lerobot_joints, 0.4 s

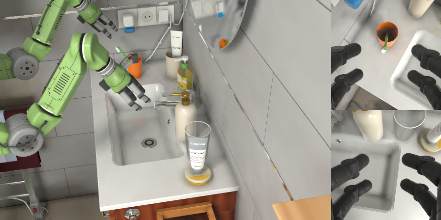R joints -20 -8 70 78 44 -135 148, 565 -47 239, 57 9 -82, 16 -99 0, 38, tips 19 -27 147, 18 27 146, -18 27 147, -18 -27 147. L joints 30 -19 84 78 51 -135 140, 494 433 261, 52 28 -81, 48 -88 0, 59, tips 18 38 147, 18 -38 147, -18 -38 147, -18 37 146. Torso joints 674. Camera 469 -1162 999, 13 80 -59, 98 -17 -3
{"right_j1.pos": -20.4, "right_j2.pos": -7.9, "right_j3.pos": 70.4, "right_j4.pos": 78.4, "right_j5.pos": 43.7, "right_j6.pos": -134.8, "right_j7.pos": 147.6, "right_grip.pos": 30, "right_thumb_x.pos": 18.8, "right_thumb_y.pos": -27.1, "right_thumb_z.pos": 146.6, "right_index_x.pos": 18.4, "right_index_y.pos": 27.1, "right_index_z.pos": 146.5, "right_middle_x.pos": -18.4, "right_middle_y.pos": 26.6, "right_middle_z.pos": 146.8, "right_ring_x.pos": -18.4, "right_ring_y.pos": -26.7, "right_ring_z.pos": 146.6, "left_j1.pos": 30.0, "left_j2.pos": -19.1, "left_j3.pos": 83.6, "left_j4.pos": 78.0, "left_j5.pos": 51.1, "left_j6.pos": -135.1, "left_j7.pos": 139.6, "left_grip.pos": 47, "left_thumb_x.pos": 18.5, "left_thumb_y.pos": 37.8, "left_thumb_z.pos": 146.7, "left_index_x.pos": 18.4, "left_index_y.pos": -37.5, "left_index_z.pos": 146.6, "left_middle_x.pos": -18.4, "left_middle_y.pos": -37.7, "left_middle_z.pos": 146.5, "left_ring_x.pos": -18.4, "left_ring_y.pos": 37.3, "left_ring_z.pos": 146.2, "t1.pos": 673.6}

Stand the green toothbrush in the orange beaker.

{"done": true}
